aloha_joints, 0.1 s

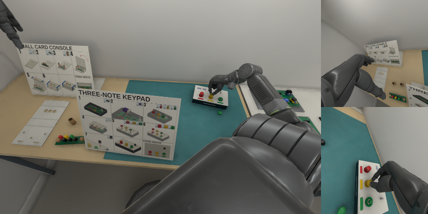R joints -23 52 38 88 76 -65 -37, 319 -598 82, 0 0 -100, 99 15 0, 0, tips 15 40 125, 16 57 125, 7 43 74, -10 41 66, -21 39 59. L joints 88 1 -33 65 27 -108 31, 602 59 467, 0 0 -100, -100 0 0, 96, tips 15 12 123, 21 -106 124, 4 -106 125, -13 -107 122, -28 -104 102. Torso joints 362. Base. Head -35 52. Camera 55 -46 644, 50 -35 -79, -57 -82 0
[1.535, 0.019, -0.574, 1.140, 0.468, -1.893, 0.537, 1.00, 0.015, 0.012, 0.123, 0.021, -0.106, 0.124, 0.004, -0.106, 0.125, -0.013, -0.107, 0.122, -0.028, -0.104, 0.102, -0.408, 0.900, 0.666, 1.540, 1.324, -1.137, -0.642, 0.00, 0.015, 0.040, 0.125, 0.016, 0.057, 0.125, 0.007, 0.043, 0.074, -0.010, 0.041, 0.066, -0.021, 0.039, 0.059, 0.362, 0.000, 0.000, 0.000, -0.612, 0.912]

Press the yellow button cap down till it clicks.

[1.535, 0.018, -0.575, 1.139, 0.468, -1.892, 0.537, 1.00, 0.015, 0.012, 0.123, 0.021, -0.106, 0.124, 0.004, -0.106, 0.125, -0.013, -0.107, 0.122, -0.028, -0.104, 0.102, -0.402, 0.895, 0.654, 1.531, 1.321, -1.128, -0.649, 0.00, 0.015, 0.042, 0.125, 0.017, 0.052, 0.125, 0.007, 0.044, 0.074, -0.010, 0.041, 0.066, -0.021, 0.039, 0.059, 0.362, 0.000, 0.000, 0.000, -0.612, 0.912]
